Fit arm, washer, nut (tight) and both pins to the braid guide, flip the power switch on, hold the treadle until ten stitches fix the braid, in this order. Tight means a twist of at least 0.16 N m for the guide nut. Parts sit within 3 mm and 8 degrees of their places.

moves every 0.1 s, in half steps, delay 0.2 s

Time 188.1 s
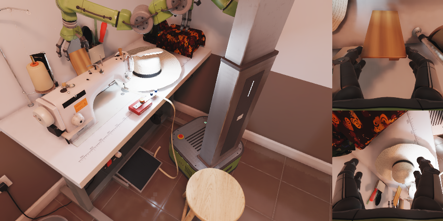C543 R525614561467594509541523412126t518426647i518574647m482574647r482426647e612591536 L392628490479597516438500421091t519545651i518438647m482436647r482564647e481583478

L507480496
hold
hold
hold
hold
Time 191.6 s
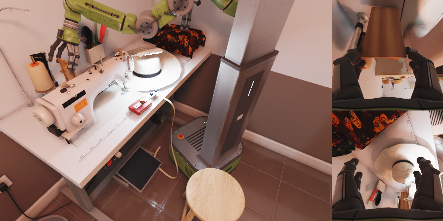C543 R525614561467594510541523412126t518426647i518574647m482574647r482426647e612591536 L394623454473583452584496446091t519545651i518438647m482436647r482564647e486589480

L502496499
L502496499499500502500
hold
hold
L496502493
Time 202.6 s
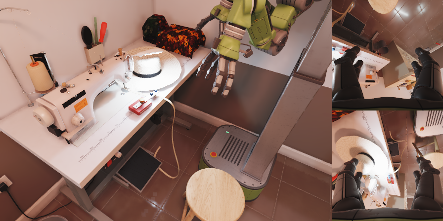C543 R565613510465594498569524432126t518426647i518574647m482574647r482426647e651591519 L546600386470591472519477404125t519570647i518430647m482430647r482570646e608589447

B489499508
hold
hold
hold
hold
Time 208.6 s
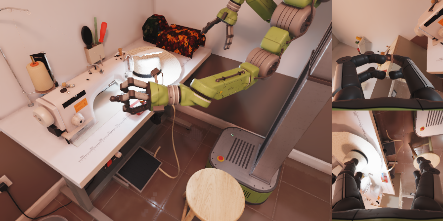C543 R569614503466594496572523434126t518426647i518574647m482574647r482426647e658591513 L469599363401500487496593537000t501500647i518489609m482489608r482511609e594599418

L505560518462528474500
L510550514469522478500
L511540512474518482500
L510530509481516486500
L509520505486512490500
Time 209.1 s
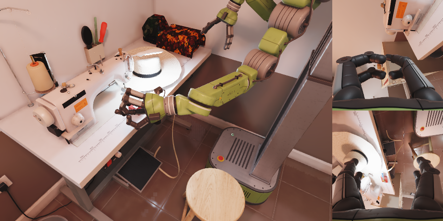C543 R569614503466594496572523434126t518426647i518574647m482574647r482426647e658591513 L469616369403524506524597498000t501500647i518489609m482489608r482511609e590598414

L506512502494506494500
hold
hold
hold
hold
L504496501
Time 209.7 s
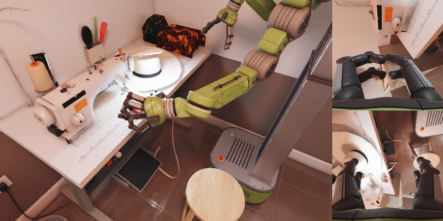C543 R569614503466594496572523434126t518426647i518574647m482574647r482426647e658591513 L470621370405531511530595488000t501500647i518489609m482489608r482511609e589597413

hold
L504496501
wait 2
Re500500500 Le500502500
R502502501e500502500 L502500501e500504500
R504508501e500508500 L502506501e500510500
R504516501e500518500 L502514501e500518500
R502524501e500526500 L502524501e500526500
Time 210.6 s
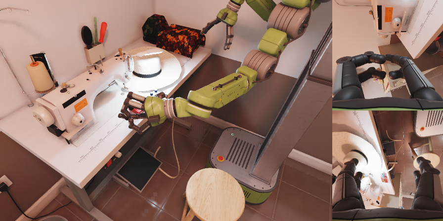C543 R569614503466594496572523434126t518426647i518574647m482574647r482426647e658591513 L470621370405531511529595488000t501500647i518489609m482489608r482511609e589598413

R502532501e500530500 L502532501e500530500
R502542501e504536501 L504540501e500532500
R502540501e502536501 L504538501e500532500
R502534501e500532500 L502532501e500532500
R504530501e500532500 L502528501e500532500
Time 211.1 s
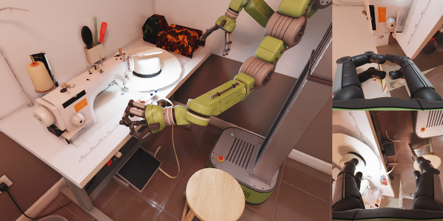C543 R569623503466594496572523434126t518426647i518574647m482574647r482426647e659598513 L471630370406531511530595488000t501500647i518489609m482489608r482511609e589605413

R504528501e500532500 L502528501e500532500
R502528501e498532499 L504528501e500532500
R502532501e500532500 L502530501e500532500
R502530501e500532500 L502528501e500532500
R504532501e500532500 L502528501e500532500
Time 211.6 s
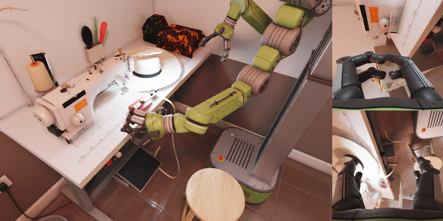C543 R569632503466594496572523434126t518426647i518574647m482574647r482426647e659607513 L471639370405531511529595488000t501500647i518489609m482489608r482511609e589614413

R502530501e500532500 L504528501e500532500
R502532501e500532500 L504532501e500532500
R502530501e500532500 L502530501e500532500
R504530501e500532500 L502528501e498532499
R504528501e500532500 L502526501e500532500
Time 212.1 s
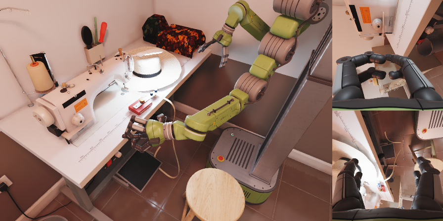C543 R569641503466594496572523434126t518426647i518574647m482574647r482426647e659616513 L471648370405531511530595488000t501500647i518489609m482489608r482511609e589622413

R502532501e500532500 L502532501e500532500
R502532501e500532500 L502532501e500532500
R502532501e500532500 L502528501e500532500
R502530501e500532500 L502526501e500532500
R502532501e500532500 L502532501e500532500
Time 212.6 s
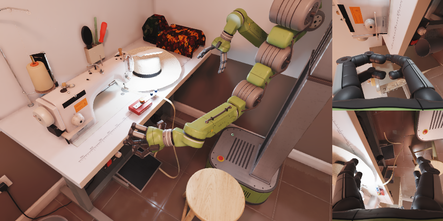C543 R569649503466594496572523434126t518426647i518574647m482574647r482426647e659625513 L470656370405531511529595488000t501500647i518489609m482489608r482511609e589631413

R502532501e500532500 L502532501e500532500
R502530501e500532500 L502528501e500532500
R502530501e500532500 L502528501e500532500
R504530501e500532500 L504530501e500532500
R504532501e500532500 L502530501e500532500
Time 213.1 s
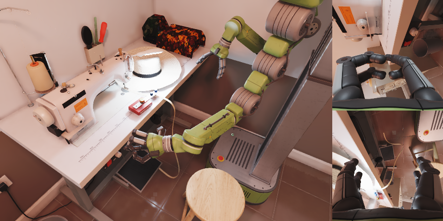C543 R569658503466594496572523434126t518426647i518574647m482574647r482426647e659633513 L470665370405531511529595488000t501500647i518489609m482489608r482511609e589640413

R502530501e498532499 L502526501e500532500
R502530501e498532499 L502528501e500532500
R502530501e498532499 L502530501e500532500
R502532501e500532500 L502532501e500532500
R502530501e500532500 L502530501e500532500
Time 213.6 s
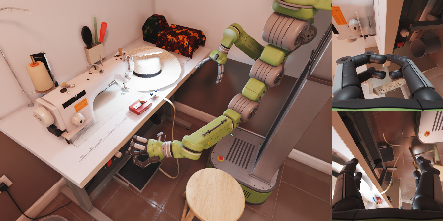C543 R569667503466594496572523434126t518426647i518574647m482574647r482426647e659642513 L470674370405531511530595488000t501500647i518489609m482489608r482511609e589649413

R502530501e500532500 L502528501e500532500
R502532501e500532500 L502528501e500532500
R502532501e500532500 L502530501e500532500
R502530501e500532500 L502530501e500532500
R502530501e500532500 L502528501e500532500
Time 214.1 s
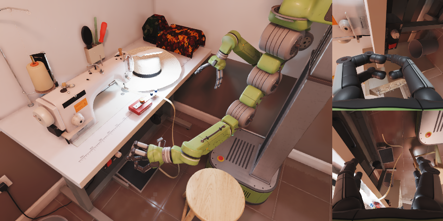C543 R569676503466594496572523434126t518426647i518574647m482574647r482426647e659651513 L470682370405531511529595488000t501500647i518489609m482489608r482511609e589657413

R502526501e498530499 L502524501e500530500
R502518501e496526499 L502516501e500530500
R502508501e496514499 L502506499e500518500
hold
L502498501
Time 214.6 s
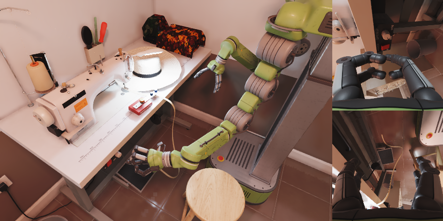C543 R569682503466594496572523434126t518426647i518574647m482574647r482426647e658659513 L470689370405531511529595488000t501500647i518489609m482489608r482511609e589666413

hold
hold
L498498499
L480498502
L459498504
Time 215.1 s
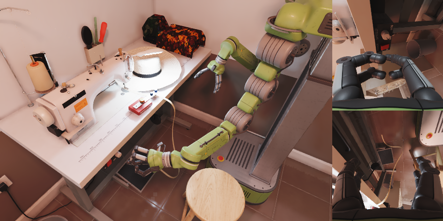C543 R569682503466594496572523434126t518426647i518574647m482574647r482426647e658659513 L470689370405531511529595488000t501500647i518489609m482489608r482511609e589667413

L449498503498500499500
L451498504
L465496506
L477496506
L484498505
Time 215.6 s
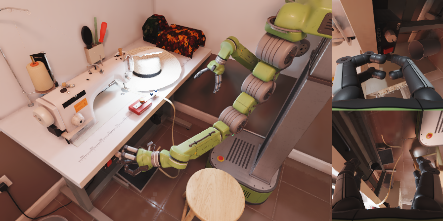C543 R569682503466594496572523434126t518426647i518574647m482574647r482426647e658659513 L459689371406531511530595487000t501500647i518489609m482489608r482511609e582664409

L484498505
L484498505
L484498505
hold
hold
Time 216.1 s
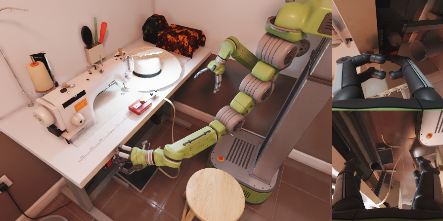C543 R569682503466594496572523434126t518426647i518574647m482574647r482426647e658659513 L454689372406531511530595487000t500500646i518489609m482489608r482511609e577662408

hold
L504498501
L518498497
L538498493t500500501
L555496492
L563496492
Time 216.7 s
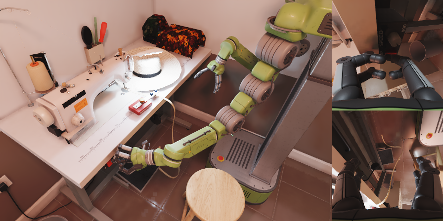C543 R569682503466594496572523434126t518426647i518574647m482574647r482426647e658659513 L455689372406531511530595487000t500500646i518489609m482489608r482511609e577662408

L556498496
L542498498
L523498501
L508498500
hold
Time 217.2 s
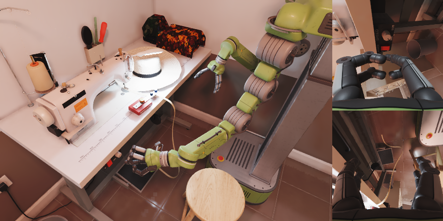C543 R569682503466594496572523434126t518426647i518574647m482574647r482426647e658659513 L469689371406531510530595487000t500500647i518489609m482489608r482511609e588666412

hold
hold
hold
L513484519499500491500
L524468537497500482500
L536454553495498475500
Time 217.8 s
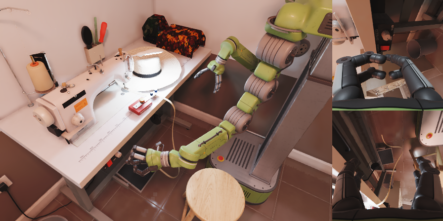C543 R569682503466594496572523434126t518426647i518574647m482574647r482426647e658659513 L469689371406532511531594487000t500500647i518489609m482489608r482511609e588666413

L546446562493498469500
L548440567492498464500
L548440569494498465500
L547446571494498465500
L546452575493498462500
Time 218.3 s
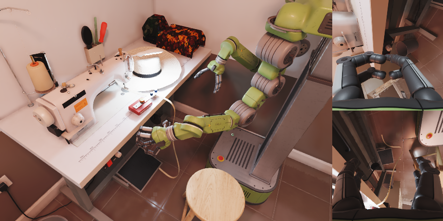C543 R569682503466594496572523434126t518426647i518574647m482574647r482426647e658659513 L480676387418556506555582483000t500500647i518489609m482489608r482511609e595664420

L546456581495500463500
L544462587497500463500
L543472591498500466500
L540480596500502466500
L538488600500502466500
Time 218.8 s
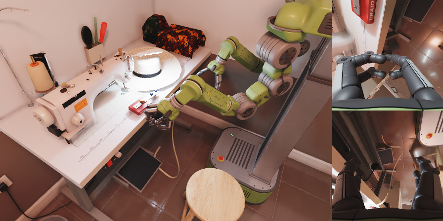C543 R569682503466594496572523434126t518426647i518574647m482574647r482426647e658659513 L493666408440580501578559481000t500500647i518489609m482489608r482511609e594657425

L538494602502502467500
L536496601502502467500
L536498601502502467500
L537498603502502467500
Re500502500 L538500602501502469500e477458526
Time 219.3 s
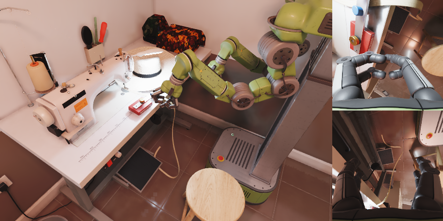C543 R569682503466594496572523434126t518426647i518574647m482574647r482426647e658659513 L503664434465594501592534481000t500500647i518489609m482489608r482511609e591647430

L543506597501502469500
L547516592502500473500e489476524
L556530584501500490500
L561542575502500507500
L565548562502500515500
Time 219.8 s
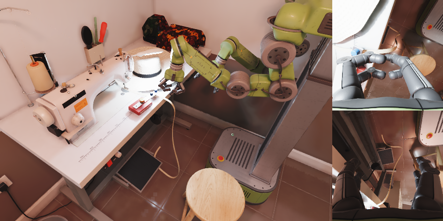C543 R569682503466594496572523434126t518426647i518574647m482574647r482426647e658660513 L515667460490600501598510480000t500500647i518489609m482489608r482511609e587636437

L561550552502500515500
L547542537501500511500
L530528524500502506500
L515514513501502502500
hold
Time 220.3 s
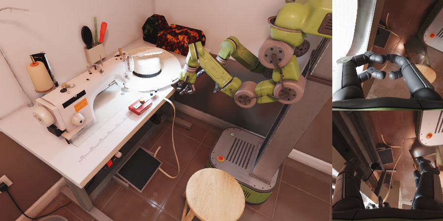C543 R569682503466594496572523434126t518426647i518574647m482574647r482426647e658660513 L530678474479598500596521480000t500500647i518489609m482489608r482511609e601649435

hold
L502498499
hold
R502502499 L502502499
R502508499e500508500 L500508500e500508500
R502514501e500516500 L500514500e498516501
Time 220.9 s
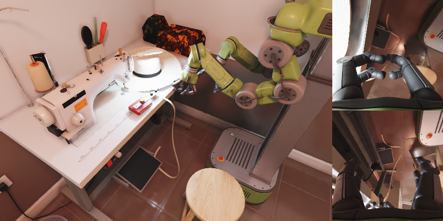C543 R569682503466594496572523434126t518426647i518574647m482574647r482426647e658660513 L531680475478598501596521480000t500500647i518489609m482489608r482511609e602650435

R500522500e500522500 L502520501e498524501
R500528500e502526501 L502526501e500528500
R502534499e502530501 L502534499e502530499
R502538499e504534501 L502540499e503534497
R502538501e502536501 L501538498e502536499
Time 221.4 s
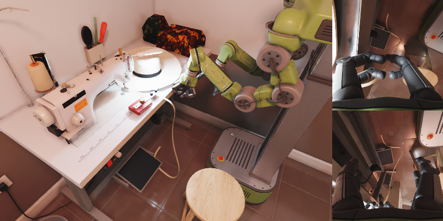C543 R569688503466594496572523434126t518426647i518574647m482574647r482426647e658664513 L531686475478598501596521480000t500500647i518489609m482489608r482511609e602655435

R500536500e500536500 L500544500e498536501
R498536501e500536500 L498550501e494534505
R496536501e500536500 L495552503i500501499e489532507
R498536501e500534500 L495540503e489530507
R499534502e500534500 L495538503i500498500e487528509
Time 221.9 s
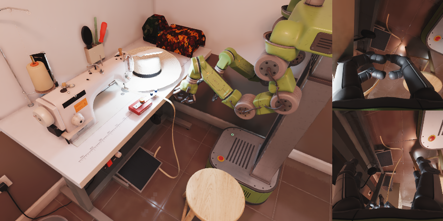C543 R570699503466594496572523434126t518426647i518574647m482574647r482426647e659674513 L532695475476597503595524480000t500500647i518491608m482489608r482511609e604665433

R499532502e500534500 L495536503e487526509
R500532500e500534500 L495536503i500497500e489526509
R500534500e500534500 L499536502i500498500e494528505
R502534499e500534500 L502534499i500499500e498532501
R502534499e500534500 L502532499e499534502
